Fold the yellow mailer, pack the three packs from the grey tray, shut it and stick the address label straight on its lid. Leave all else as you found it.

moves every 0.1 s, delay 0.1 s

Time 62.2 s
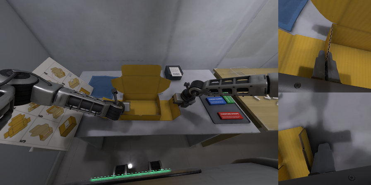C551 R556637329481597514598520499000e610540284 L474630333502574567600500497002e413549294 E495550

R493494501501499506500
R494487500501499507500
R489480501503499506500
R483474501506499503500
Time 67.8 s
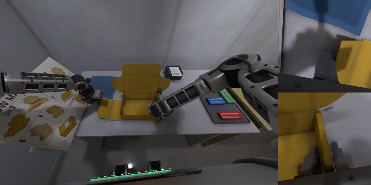C551 R532633331523577559596473497029e576547306 L434634334506599513600495496000e392537283 E495550

hold
L500501500
L503501500
L519501498500499496500
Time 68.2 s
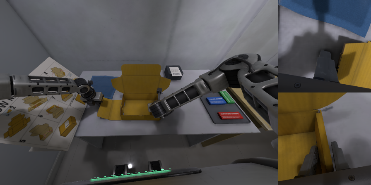C551 R532633331523577559596473497029e576547306 L434637334506599513600495496000e392539284 E495550

L535501496500499492500
L539502496499501487500
L534501499499502485500
L520500501500502489500
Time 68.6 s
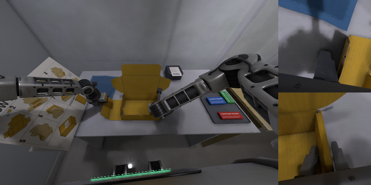C551 R532633331523577559596473497029e576547306 L445637332517598513599483496000e394542284 E495550

L510498501501501494500
L506491501501501494500
L508484500502501493500e492495493
L514477500504501495500e493489495
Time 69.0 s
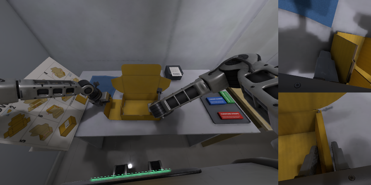C551 R532633331524577559596473497029e576547306 L451635332530595513595471494000e392544283 E495550

L521472500506501499500e498484501
L528473499507500506500e509480512
L532478499506498512500
L533484498506495518500
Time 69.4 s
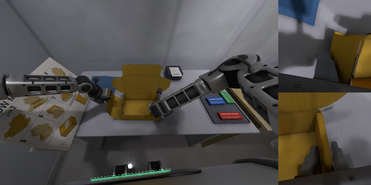C551 R532633332524577559596473497029e576547306 L458624333530593521596472492000e392537283 E495550

L529488500506494521500
L520487503505495519500
L511487505504495515512
L503489504503494518500
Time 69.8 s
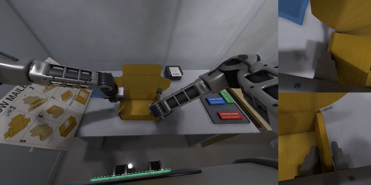C551 R532633331524577559596473497029e576547306 L469618332502595530600499498000e408532295 E495550

L501491501503492522540e544491517
L508497499503493518540e543495514
L520504497502497510517
L518512499502500501500
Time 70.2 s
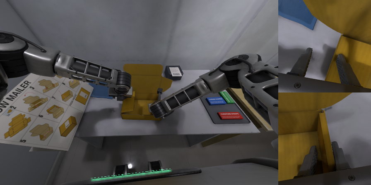C551 R533633332524577560596473497030e576547306 L471613333473590534596526508051e424529301 E495550

L516517501504503493491
L508520501506503492500
L500521501506502495500
L495521501507502497500
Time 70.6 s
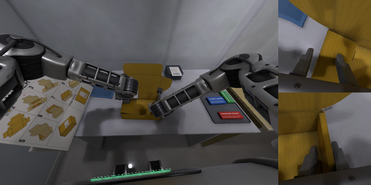C551 R532632332524577560596473497030e576546306 L477618332477589540597521508046e428533302 E495550

L493520501508501499491
L492517500509500500500
L492514501509501499479
L492514502508507496500e483515493
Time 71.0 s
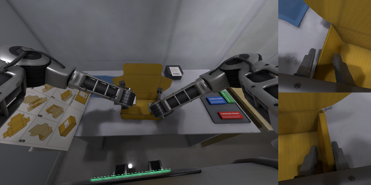C551 R532632332524577560596473497030e576546306 L475626332480584551598517509038e427538301 E495550

L493518503507511494490e472522488
L493518502504508499492e486519492
L494514501501502507500e504512499
L494513501500500510500e512512501
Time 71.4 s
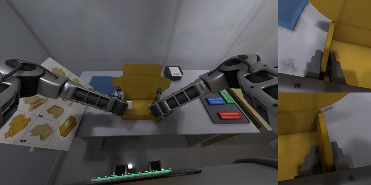C551 R532633332524577560596473497029e576547307 L474630333493579561599510498015e419545298 E495550

L494516501500499511500e513514501
L493518501500499510500
L493519500499498509507
R500502502500500500500 L500501502500500499500
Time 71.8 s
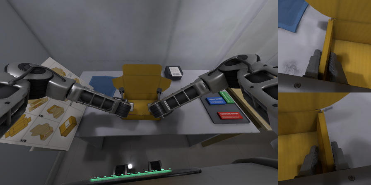C551 R532633332524577560596473497029e576547307 L473632334485577563598522497020e423548299 E495550

hold
hold
hold
L499501500501499501493
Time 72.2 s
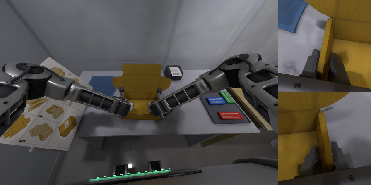C551 R532633332523577559596473497029e576546306 L474631333486577562598520496026e422547298 E495550

hold
L500501500
hold
R501502500
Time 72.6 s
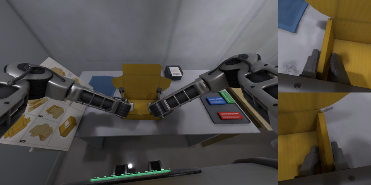C551 R532633332524577559596473497029e576547306 L473631333485577562598521497026e422548298 E495550

hold
R501502500500500500503 L500501500500500500513
R501503500 L502499502500501496500
R501505500 L503497505500501491483
